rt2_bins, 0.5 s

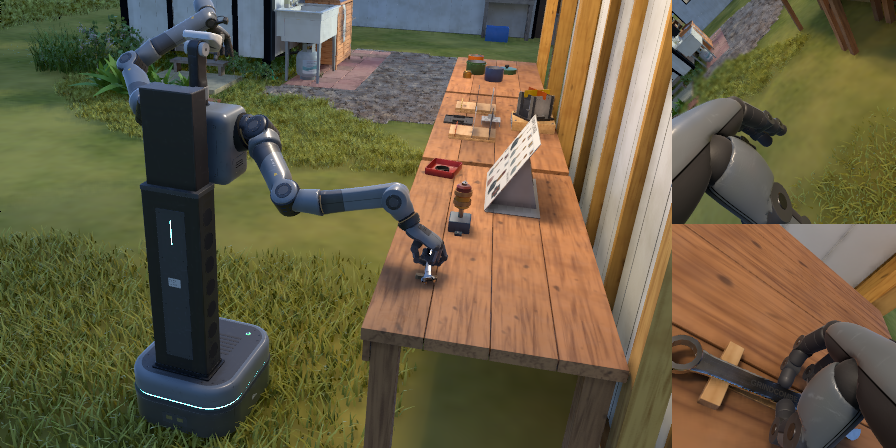R -180 -847 863, -1 -2 -100, -8 -100 2, 2, tips 17 34 107, 25 60 109, 6 45 63, -14 43 56. L 578 184 1253, 0 0 -100, -100 -1 0, 96, tips 17 13 122, 29 -106 123, 6 -107 125, -18 -107 121. Base. Camera -1837 -1078 1719, 87 27 -41, 31 -95 4

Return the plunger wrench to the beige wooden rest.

0 127 128 127 128 128 128 242 126 119 132 129 134 130 128 128 128 128 128 128 128 128 128 128 128 128 0 128 128 128 128 128 128 128 128 128 128 128 128 128 128 128
